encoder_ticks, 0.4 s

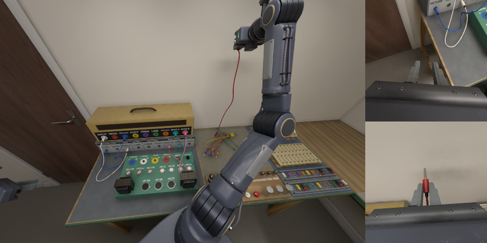R joints 87 34 143 45 -103 91 3, 364 -656 654, 72 -50 -48, -57 -82 0, 13. L joints 48 71 84 58 -61 76 -54, 649 310 174, 30 -52 -80, -86 -51 0, 28. Torso joints 557. Base. Head -40 41. Camera 37 -55 759, 58 -48 -66, -64 -77 0
3034,2434,3676,2555,881,3081,2083,13,2596,2855,3002,2704,1352,2908,1431,28,557,0,0,2048,1593,2514

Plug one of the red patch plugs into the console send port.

3027,2422,3674,2550,892,3093,2084,0,2596,2855,3002,2704,1352,2908,1431,28,557,0,0,2048,1593,2514
